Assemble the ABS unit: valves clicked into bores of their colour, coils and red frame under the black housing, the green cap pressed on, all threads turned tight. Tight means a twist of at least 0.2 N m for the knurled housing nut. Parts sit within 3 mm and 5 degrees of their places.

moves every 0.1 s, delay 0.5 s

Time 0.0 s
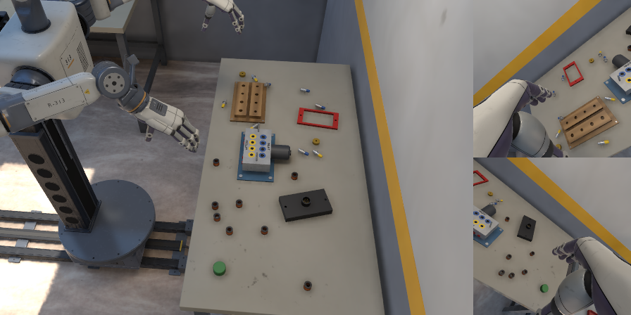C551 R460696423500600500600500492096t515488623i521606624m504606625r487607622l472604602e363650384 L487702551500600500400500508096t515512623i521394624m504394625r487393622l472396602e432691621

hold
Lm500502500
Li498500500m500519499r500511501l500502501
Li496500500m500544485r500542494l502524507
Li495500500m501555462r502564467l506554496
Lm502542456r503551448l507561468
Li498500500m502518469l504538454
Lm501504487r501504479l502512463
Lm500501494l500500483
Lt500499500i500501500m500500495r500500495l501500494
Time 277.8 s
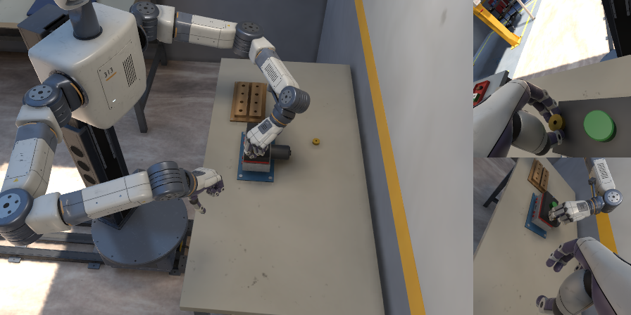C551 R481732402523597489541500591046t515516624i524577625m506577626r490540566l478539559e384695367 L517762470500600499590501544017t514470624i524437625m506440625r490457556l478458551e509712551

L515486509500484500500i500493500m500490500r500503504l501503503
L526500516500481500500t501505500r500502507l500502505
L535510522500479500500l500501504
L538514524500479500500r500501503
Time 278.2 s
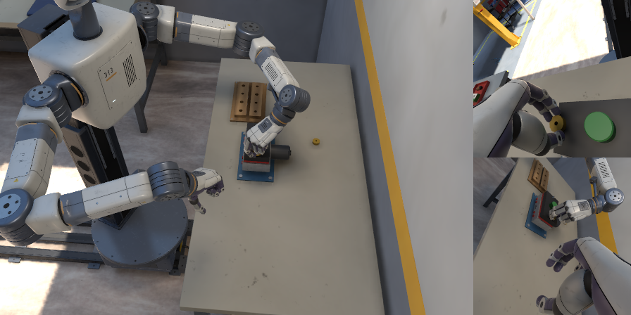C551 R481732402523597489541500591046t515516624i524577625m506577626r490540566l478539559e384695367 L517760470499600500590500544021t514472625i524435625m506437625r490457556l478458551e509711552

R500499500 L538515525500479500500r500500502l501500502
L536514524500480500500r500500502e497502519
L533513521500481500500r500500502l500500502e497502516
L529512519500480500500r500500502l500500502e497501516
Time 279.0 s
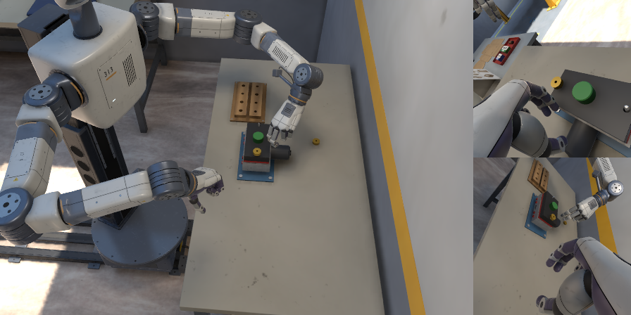C551 R481732402524597489541500591046t515516624i524577625m506577626r490540566l478539559e384695367 L537759483500600500560500580039t515481625i524427625m506427625r490460564l479461558e508710567

L500500500499460500500
L509503505499469500500
L519508512500477500500
L528512518500481500500
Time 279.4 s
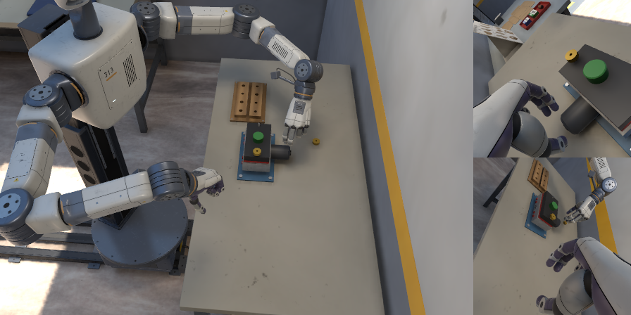C551 R481732402523597489541500591046t515516624i524577625m506577626r490540566l478539559e384695367 L545763489500600501521499598039t515481625i524427625m506427625r490460566l479461559e506709577

L532514520500481500500
L533514521500481500500
L534513521500481500500e501500498
L534513521500481499500
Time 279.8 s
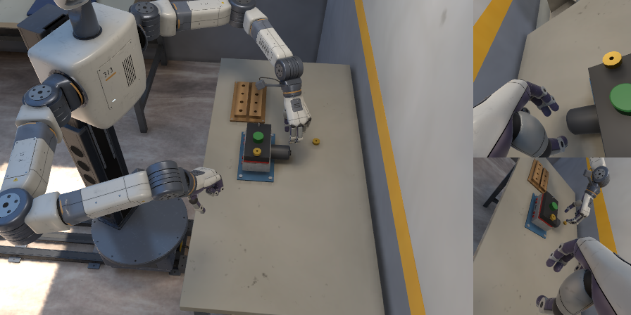C551 R481732402524597489541500591046t515516624i524577625m506577626r490540566l478539559e384695367 L546763489500600500466500594039t515481625i524427625m506427625r490460566l479461559e503706585

L532513521500481499500
L524518516500482500500
L517519511500484500500
L508515504500490499500
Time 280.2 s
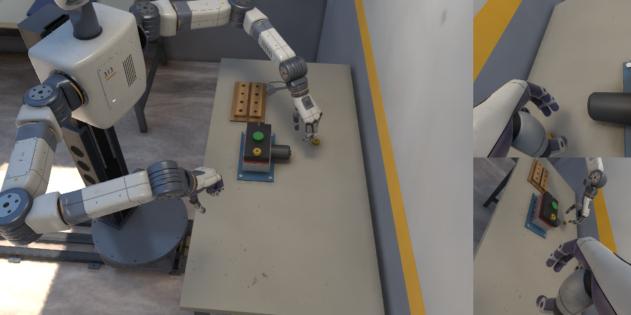C551 R481732402524597489541500591046t515516624i524577625m506577626r490540566l478539559e384695367 L558768497499600500442500582039t515481625i524427625m506427625r490460566l479461559e502707587

hold
hold
L499499501501500500500
L500500501
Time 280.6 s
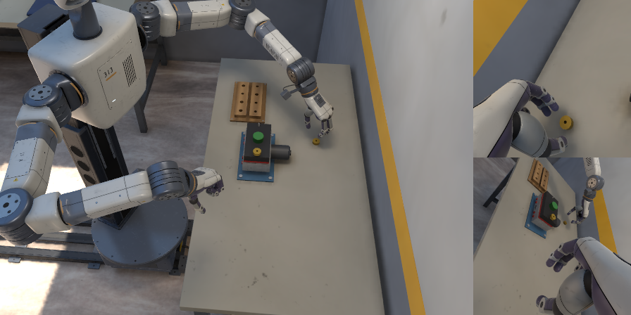C551 R481732402524597489541500591046t515516624i524577625m506577626r490540566l478539559e384695367 L570774505499600500423500564039t515481625i524427625m506427625r490460566l479461559e503708585

hold
R503503506500499501500t500505500i500495500m500494500 L500504497
R509506517500496502500 L499510492
R517511531500492503500i500495500 L499515490
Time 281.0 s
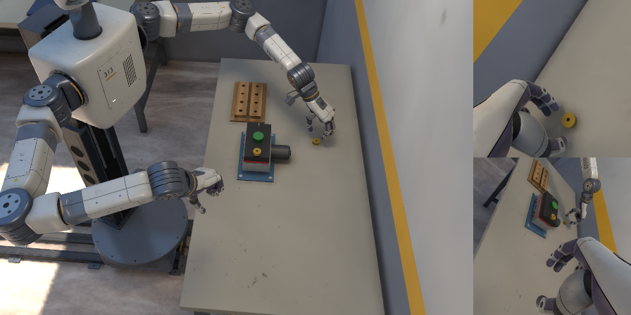C551 R481732402524597489541500591046t515516624i524577625m506577626r490540566l478539559e384695367 L572778506500600499418500557039t515481625i524427625m506427625r490460566l479461559e503710584

R524515542501489505500i500499500m500499499 L500516492
R527518548501487506500t501506499i499497500m500497499r500500498l501500499e551503513 L501514496
R528518551501487506500t500501500i500499500m500499500r500500499l501500500e554503518 L501512498
R527517550500487505500t500506499i500496499m500497499r500500499l500500499e553505522 L500508500
